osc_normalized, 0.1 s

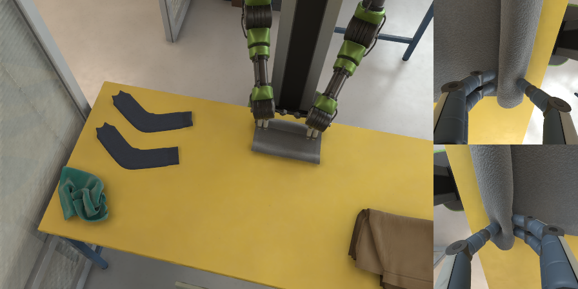R 406 -100 835, -6 0 -100, 100 0 -6, 20, tips 0 -19 145, 12 17 146, -12 18 147. L 407 98 834, -6 1 -100, -100 0 6, 33, tips 0 26 145, 12 -24 147, -12 -24 147. Base. Camera 1325 -36 2328, -45 -14 -88, -23 97 -3

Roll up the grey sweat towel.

[-0.001, -0.001, 0.014, -0.004, -0.021, 0.000, 0.70, 0.000, 0.000, 0.000, 0.000, 0.000, 0.000, 0.000, 0.000, 0.000, 0.001, 0.000, 0.014, -0.004, -0.019, 0.000, 0.48, 0.000, 0.000, 0.000, 0.000, 0.000, 0.000, 0.000, 0.000, 0.000, 0.000, 0.000, 0.000]
